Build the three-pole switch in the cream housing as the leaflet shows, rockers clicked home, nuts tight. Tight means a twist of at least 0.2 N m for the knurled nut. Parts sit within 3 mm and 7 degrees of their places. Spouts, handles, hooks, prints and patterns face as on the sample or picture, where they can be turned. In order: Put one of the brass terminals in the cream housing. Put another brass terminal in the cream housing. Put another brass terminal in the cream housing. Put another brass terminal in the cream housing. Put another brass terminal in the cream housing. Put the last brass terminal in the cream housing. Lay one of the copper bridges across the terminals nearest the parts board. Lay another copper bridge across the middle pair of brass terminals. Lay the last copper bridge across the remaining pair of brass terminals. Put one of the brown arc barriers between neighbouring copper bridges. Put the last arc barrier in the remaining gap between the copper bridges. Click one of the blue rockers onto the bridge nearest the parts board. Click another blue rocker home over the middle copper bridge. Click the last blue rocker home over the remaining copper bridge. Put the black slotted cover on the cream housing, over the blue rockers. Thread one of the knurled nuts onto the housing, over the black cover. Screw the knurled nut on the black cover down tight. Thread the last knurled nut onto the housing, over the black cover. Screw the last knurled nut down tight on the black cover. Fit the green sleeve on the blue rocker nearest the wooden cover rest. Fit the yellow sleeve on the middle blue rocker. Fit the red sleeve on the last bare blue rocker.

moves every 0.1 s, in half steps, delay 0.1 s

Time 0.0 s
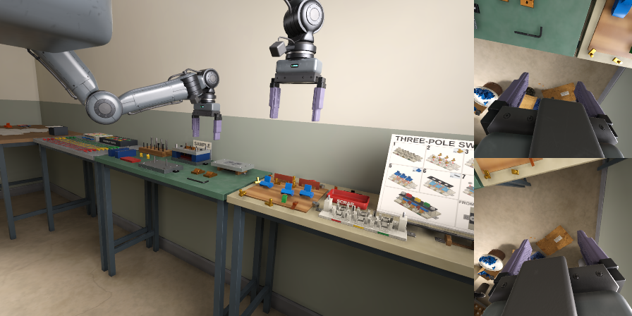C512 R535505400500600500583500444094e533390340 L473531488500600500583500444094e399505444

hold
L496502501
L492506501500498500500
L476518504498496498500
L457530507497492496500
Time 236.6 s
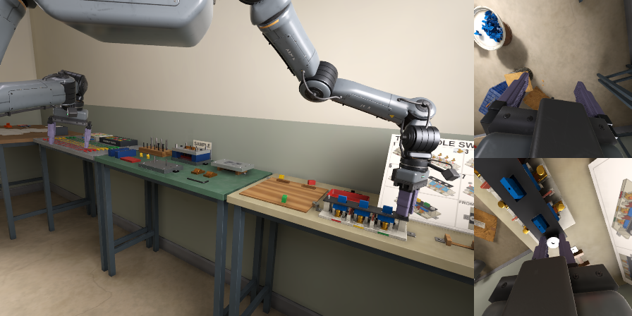C512 R626569417500600501585499553025e561478443 L352541470479597510590515540094e361504376

R500496500500534500500
R502496500500520500500
R500496500500508500500
hold
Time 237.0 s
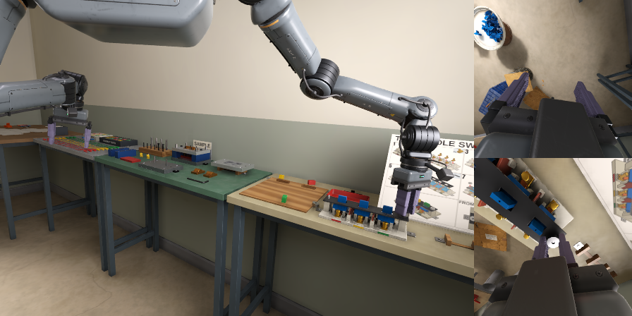C512 R626569417500600501593499536025e562476444 L352541470479597510590515540094e361504376

hold
R500496500500518502500
R500496500500534502500
R502496498500534500500
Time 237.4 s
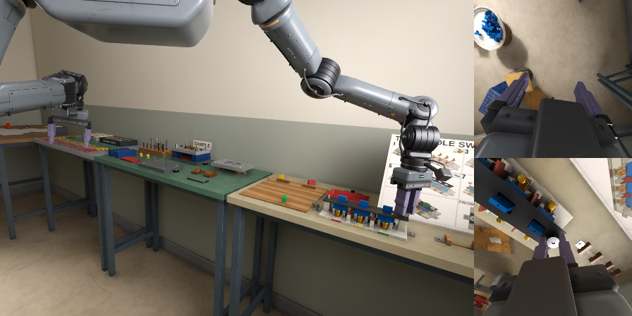C512 R626569417500600501596500527025e563475444 L353541470479597510590515540094e361504376

R500496498500530500500
R500498500500518500500
hold
hold
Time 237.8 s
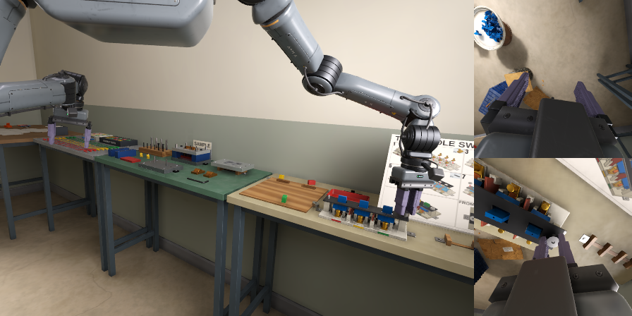C512 R626569417500600501600500509023e564473445 L353541470479597510590515540094e361504376

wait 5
R500500500500500500510
R500500500500500500506
hold
hold
hold
hold
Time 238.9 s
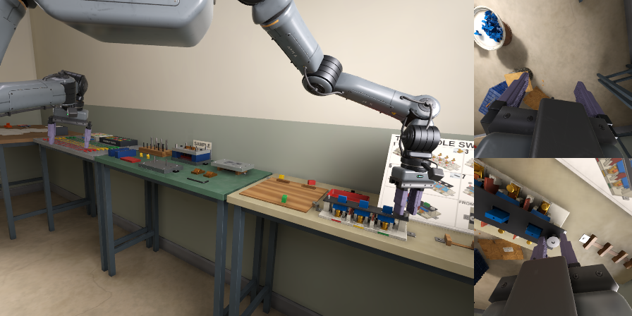C512 R626569417500600501600500508029e564473445 L353541470479597510590515540094e361504376

R498500500500484500500
R498500500500458500500
R500500500500434500500
R502500500500414498500
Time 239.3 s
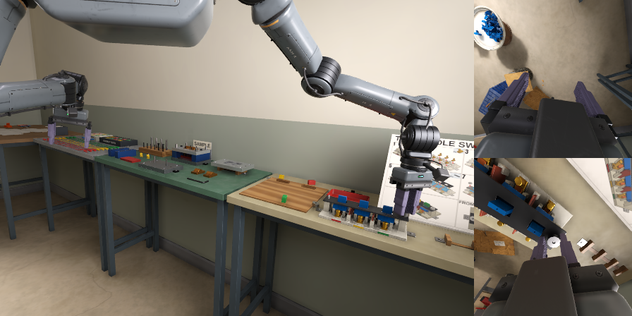C512 R626569417500600501595500530029e563475445 L353541470479597510590515540094e361504376

R502500500500404498500
R498500502500402500500
R500500500500402500500
R500500500500402498500
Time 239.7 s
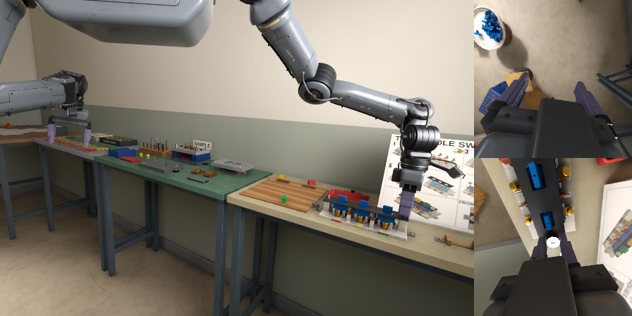C512 R626569417500600501550499586029e560480442 L353541470479597510590515540094e361504376

R500500500502402498500e480530479
R500500500500402500500
R500500498500402500500
R500500502502402500500
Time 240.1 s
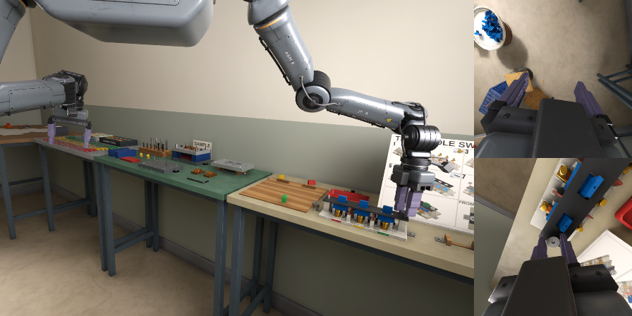C512 R626569417500600501477499597029e556486438 L352541470479597510590515540094e361504376

R500500500500402498500
R500500500500402498500e479530471
R500502500500402500500
R500500498500404500500
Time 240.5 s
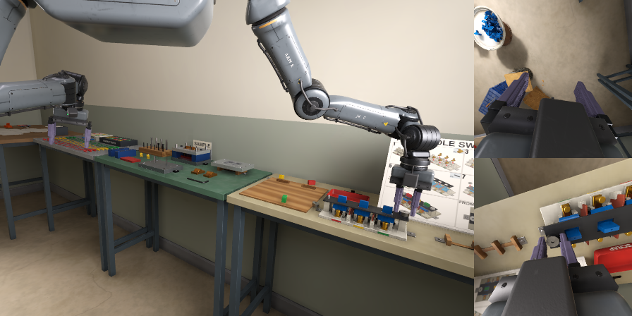C512 R626569417500600500416500554029e553491432 L353541470479597510590515540094e361504376

R502500500502402498500
R502500500502402498500
R498500500500402500500
R500500500500402500500
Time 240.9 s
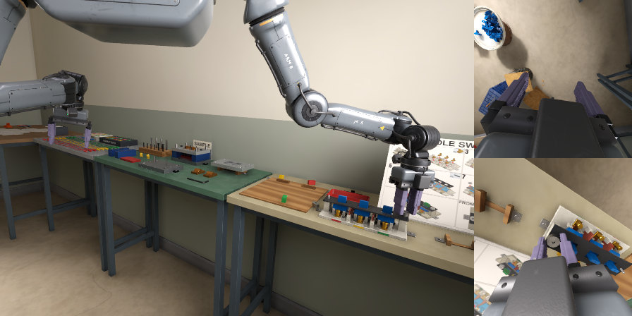C512 R626569417500600501402500481029e548497424 L353541470479597510590515540094e361504376

R500500500502410498500
R500500500502426498500
R500500500500450500500
R502500502500478500500
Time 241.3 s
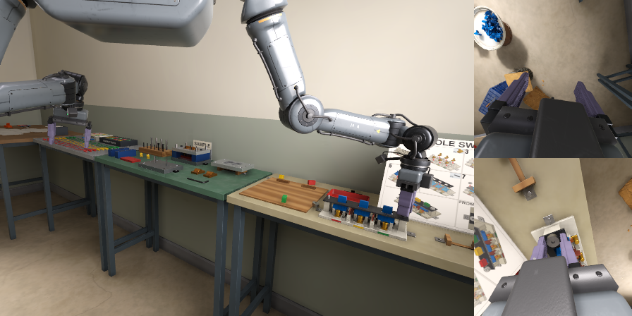C512 R626569417500600501432501427029e543501417 L352541470479597510590515540094e361504376

hold
hold
R498500498500502500471
hold
